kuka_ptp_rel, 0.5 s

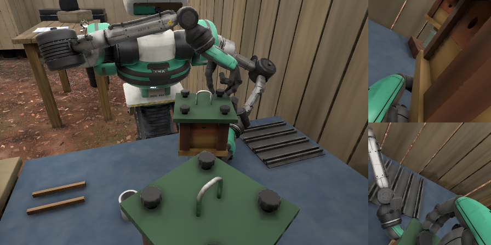R joints 113 20 -80 97 100 -66 4, 440 120 258, 1 -1 -100, 25 97 -1, 32, tips 15 23 124, 24 70 126, 7 70 125, -10 41 65, -21 38 59. L joints 38 65 -58 118 125 -3 10, 474 62 58, -1 -95 -30, -100 1 0, 78, tips 15 2 124, 23 -91 126, 6 -91 126, -10 -43 56, -22 -42 51. Torso joints 197. Base. Camera 994 -168 513, -82 26 -51, 30 95 0

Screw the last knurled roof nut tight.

R: PTP_REL {A1 -4.40, A2 -17.75, A3 6.04, A4 -32.16, A5 20.70, A6 -29.69, A7 -66.70}
R: SET_ring({ring_x 0.0, ring_y 0.0, ring_z 1.0})
R: SET_little({little_x -0.1, little_y 0.9, little_z 0.3})
L: PTP_REL {A1 0.41, A2 0.17, A3 -0.36, A4 0.18, A5 -0.04, A6 0.17, A7 0.20}
L: GRIP(63.5)
